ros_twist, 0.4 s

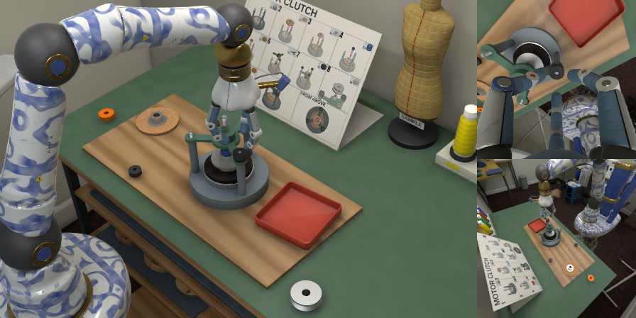R 492 -80 993, 0 1 -100, -91 -41 0, 38, tips 0 -27 147, 23 13 147, -23 13 147. Base. Camera -227 -881 1872, 50 56 -66, 71 -70 -5

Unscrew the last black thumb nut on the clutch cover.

twist: {linear: {x: 0.001, y: -0.004, z: -0.013}, angular: {x: 0.01, y: 0.00, z: -0.20}}
gripper: {position: 0.038}
thumb: {thumb_x: 0.000, thumb_y: 0.000, thumb_z: 0.000}
index: {index_x: 0.000, index_y: 0.000, index_z: 0.000}
middle: {middle_x: 0.000, middle_y: 0.000, middle_z: 0.000}
cmd_vel: {linear: {x: 0.000, y: 0.000}, angular: {z: 0.000}}
